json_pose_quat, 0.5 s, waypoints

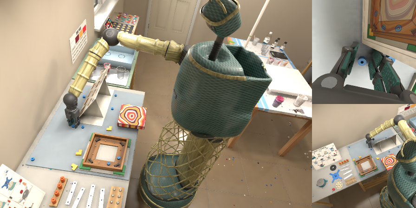R 809 -164 830, -1 0 -100, -86 51 1, 35. Base. Camera 626 905 2067, -25 -69 -68, -97 19 16
{"arm": {"position": [0.809, -0.164, 0.830], "rotation": [0.005, 0.497, -0.868, -0.003], "gripper": 0.035}, "base": [0.000, 0.000, 0.000]}

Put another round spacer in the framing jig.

{"arm": {"position": [0.809, -0.165, 0.836], "rotation": [0.004, 0.497, -0.868, -0.003], "gripper": 0.000}}
